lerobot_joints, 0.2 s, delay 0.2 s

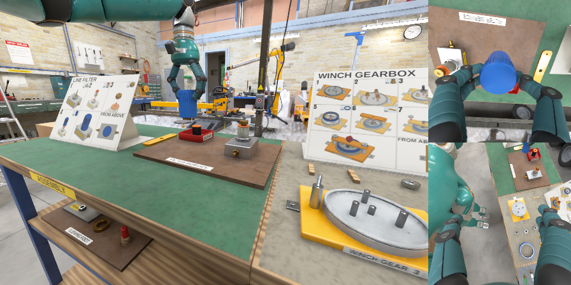R joints 100 55 -18 91 -55 110 -106, 366 -109 467, -10 62 -78, 99 17 1, 126, tips 0 -75 146, 12 74 147, -12 74 147. L joints 78 85 -51 72 -86 102 119, 487 514 194, 1 0 -100, -37 93 -1, 48, tips 0 32 145, 12 -34 146, -12 -33 146. Torso joints 469. Base. Head 46 17. Camera 172 67 205, 66 69 -30, 72 -70 0
{"right_j1.pos": 100.4, "right_j2.pos": 55.0, "right_j3.pos": -18.2, "right_j4.pos": 91.0, "right_j5.pos": -54.8, "right_j6.pos": 109.7, "right_j7.pos": -106.3, "right_grip.pos": 100, "right_thumb_x.pos": 0.0, "right_thumb_y.pos": -74.9, "right_thumb_z.pos": 145.6, "right_index_x.pos": 11.5, "right_index_y.pos": 73.6, "right_index_z.pos": 146.7, "right_middle_x.pos": -11.5, "right_middle_y.pos": 73.6, "right_middle_z.pos": 146.7, "left_j1.pos": 78.1, "left_j2.pos": 85.5, "left_j3.pos": -50.8, "left_j4.pos": 72.2, "left_j5.pos": -86.3, "left_j6.pos": 102.0, "left_j7.pos": 118.5, "left_grip.pos": 38, "left_thumb_x.pos": 0.0, "left_thumb_y.pos": 31.9, "left_thumb_z.pos": 144.6, "left_index_x.pos": 11.5, "left_index_y.pos": -34.0, "left_index_z.pos": 146.5, "left_middle_x.pos": -11.5, "left_middle_y.pos": -33.1, "left_middle_z.pos": 146.2, "t1.pos": 469.5, "forward.pos": 0.0, "left.pos": 0.0, "turn_left.pos": 0.0, "pan.pos": 45.9, "tilt.pos": 17.4}

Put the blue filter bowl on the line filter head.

{"right_j1.pos": 100.4, "right_j2.pos": 55.0, "right_j3.pos": -18.2, "right_j4.pos": 91.0, "right_j5.pos": -54.8, "right_j6.pos": 109.7, "right_j7.pos": -106.3, "right_grip.pos": 100, "right_thumb_x.pos": 0.0, "right_thumb_y.pos": -74.9, "right_thumb_z.pos": 145.6, "right_index_x.pos": 11.5, "right_index_y.pos": 73.6, "right_index_z.pos": 146.8, "right_middle_x.pos": -11.5, "right_middle_y.pos": 73.6, "right_middle_z.pos": 146.8, "left_j1.pos": 86.8, "left_j2.pos": 72.8, "left_j3.pos": -52.6, "left_j4.pos": 66.0, "left_j5.pos": -90.9, "left_j6.pos": 105.8, "left_j7.pos": 141.7, "left_grip.pos": 27, "left_thumb_x.pos": 0.0, "left_thumb_y.pos": -0.6, "left_thumb_z.pos": 132.2, "left_index_x.pos": 11.5, "left_index_y.pos": -5.1, "left_index_z.pos": 138.5, "left_middle_x.pos": -11.5, "left_middle_y.pos": -6.1, "left_middle_z.pos": 139.2, "t1.pos": 469.4, "forward.pos": -0.1, "left.pos": -0.2, "turn_left.pos": 0.0, "pan.pos": 45.8, "tilt.pos": 17.3}
